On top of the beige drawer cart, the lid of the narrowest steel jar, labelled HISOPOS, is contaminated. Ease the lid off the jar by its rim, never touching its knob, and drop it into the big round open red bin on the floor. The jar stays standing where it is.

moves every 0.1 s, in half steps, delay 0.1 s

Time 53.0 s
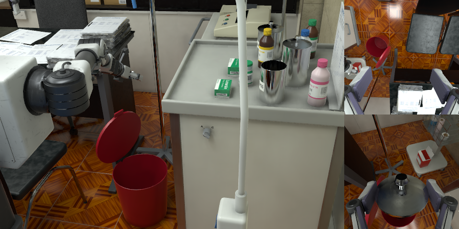C532 R440712665536563568589499453082e423636560 L334614615500600500403500522096e317541539

R499538494e501550498 L501538498e502546510
R499546494e501558498 L500548497e502550510
R501554493e503568497 L501554496e502554510
R501554493e503570497 L501556496e501556511
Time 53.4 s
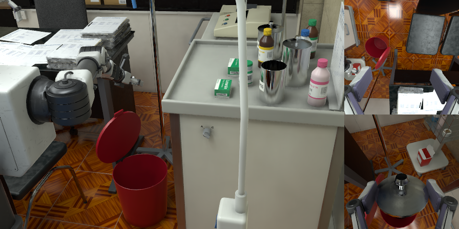C532 R440720665536563568589499454082e423644560 L334622615500600500403500522096e317549539

R501548493e503562497 L500550497e502554510
R501544493e501556498 L500546497e502552510
R501542493e503554500 L500544497e502552510
R501544493e503556500 L501544496e502552510
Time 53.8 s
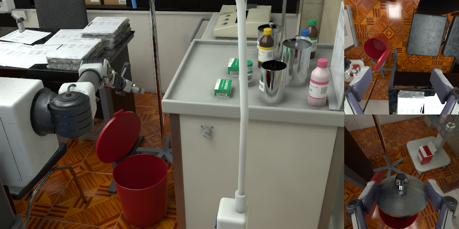C532 R440731665536563568589499454082e424654560 L334633615500600500403500522096e317559539

R501544493e501558498 L503546497e502552510
R502542494e501554498 L503544497e502550510
R502540494e503552500 L501542498e502550510
R501538493e503550500 L500540497e501550508
